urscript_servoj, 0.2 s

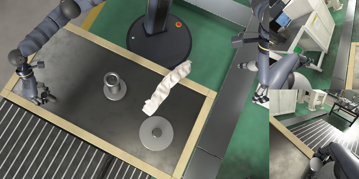R joints -13 64 44 50 86 -68 -29, 355 -769 89, 16 26 -95, 90 -43 4, 28, tips 15 27 124, 21 70 126, 4 71 125, -13 63 122, -28 66 109. L joints 95 -12 -35 56 25 -110 38, 629 -49 454, 0 0 -100, -100 0 0, 96, tips 15 12 123, 21 -106 124, 4 -106 125, -13 -107 122, -28 -104 102. Torso joints 630. Camera 687 -443 1093, -22 8 -97, 31 95 1
servoj([-0.2225, 1.1190, 0.7635, 0.8722, 1.5050, -1.1833, -0.5070]) # right
rq_move(180) # right
set_thumb([0.015, 0.027, 0.124]) # right
set_index([0.021, 0.070, 0.126]) # right
set_middle([0.004, 0.071, 0.125]) # right
set_ring([-0.013, 0.063, 0.122]) # right
set_little([-0.028, 0.066, 0.109]) # right
servoj([1.6623, -0.2156, -0.6060, 0.9762, 0.4300, -1.9229, 0.6675]) # left
rq_move(0) # left
set_thumb([0.015, 0.012, 0.123]) # left
set_index([0.021, -0.106, 0.124]) # left
set_middle([0.004, -0.106, 0.125]) # left
set_ring([-0.013, -0.107, 0.122]) # left
set_little([-0.028, -0.104, 0.102]) # left
set_torso([0.630])

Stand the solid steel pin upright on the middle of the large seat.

servoj([-0.2569, 1.1266, 0.8058, 0.9148, 1.4951, -1.2036, -0.4687]) # right
rq_move(219) # right
set_thumb([0.017, 0.052, 0.115]) # right
set_index([0.020, 0.052, 0.120]) # right
set_middle([0.004, 0.062, 0.122]) # right
servoj([1.6593, -0.2110, -0.6045, 0.9875, 0.4310, -1.9284, 0.6684]) # left
